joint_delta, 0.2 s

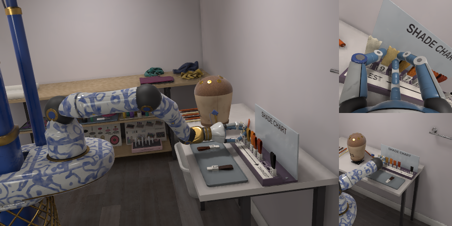R joints 28 79 44 91 -8 -67 50, 787 2 89, 99 -10 -3, -10 -100 0, 21, tips 0 -31 147, 10 7 147, -10 6 147. Torso joints 465. Camera 229 -1185 578, 19 94 -29, 97 -22 -8

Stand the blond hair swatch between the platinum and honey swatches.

R500500500500501501500502t500497500i500499500m500500499
